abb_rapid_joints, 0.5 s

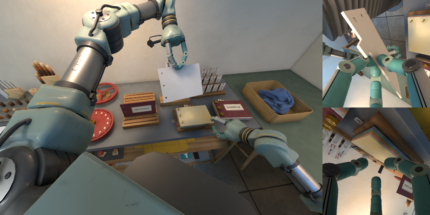R joints 40 37 -53 114 62 -60 -67, 536 -43 106, 51 64 -58, -80 60 -4, 32, tips 0 -24 146, 20 12 146, -21 12 146. L joints 106 28 -104 48 -92 146 23, 527 189 357, -49 -48 -73, 42 60 -68, 0, tips 0 10 145, 4 -4 145, -5 -4 145. Torso joints 351. Base. Head 28 48. Camera 96 36 623, 58 31 -75, 46 -89 0
T_ROB_R: MoveAbsJ [39.7,36.5,-53.4,113.6,62.3,-59.6,-67.4], vmax, fine, tool0;
T_ROB_R: g_MoveTo 31.9;
T_ROB_R: Set_thumb [0.0,-23.8,146.0];
T_ROB_R: Set_index [20.2,11.8,146.3];
T_ROB_R: Set_middle [-21.4,12.2,146.1];
T_ROB_L: MoveAbsJ [106.0,28.1,-103.9,47.5,-92.5,145.6,22.5], vmax, fine, tool0;
T_ROB_L: g_MoveTo 0.0;
T_ROB_L: Set_thumb [0.0,9.8,145.3];
T_ROB_L: Set_index [4.3,-3.7,145.5];
T_ROB_L: Set_middle [-5.4,-4.0,145.0];
Set_torso [351.1];
Set_base [0.0,0.0,0.0];
Set_head [27.7,48.4];

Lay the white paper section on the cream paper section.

T_ROB_R: MoveAbsJ [24.4,32.4,-46.9,119.0,29.4,-45.4,-77.6], vmax, fine, tool0;
T_ROB_R: g_MoveTo 13.5;
T_ROB_R: Set_thumb [0.0,-18.0,145.3];
T_ROB_R: Set_index [14.3,8.0,144.6];
T_ROB_R: Set_middle [-14.7,8.2,144.7];
T_ROB_L: MoveAbsJ [105.9,28.1,-104.0,47.5,-92.4,145.6,22.5], vmax, fine, tool0;
T_ROB_L: g_MoveTo 34.5;
T_ROB_L: Set_thumb [0.0,-17.1,126.7];
T_ROB_L: Set_index [-25.7,15.3,114.9];
T_ROB_L: Set_middle [25.9,14.7,115.3];
Set_base [-0.1,0.1,0.0];
Set_head [27.6,48.4];
